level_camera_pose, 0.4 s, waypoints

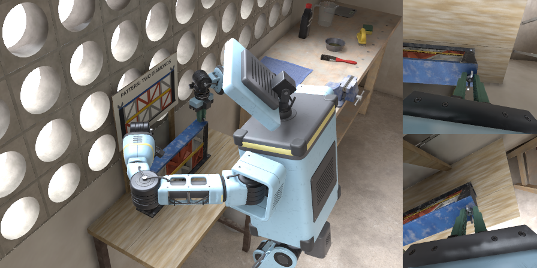R 13 1224 1663, 0 100 0, 69 0 72, 16. L -217 1226 1300, 0 100 -1, -65 -1 -76, 16. Base. Camera 1453, 1 62 78, 100 -1 0
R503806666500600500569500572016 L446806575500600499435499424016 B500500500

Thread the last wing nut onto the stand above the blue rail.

R503807666500600500600500495001 L446807575500600499405500470000
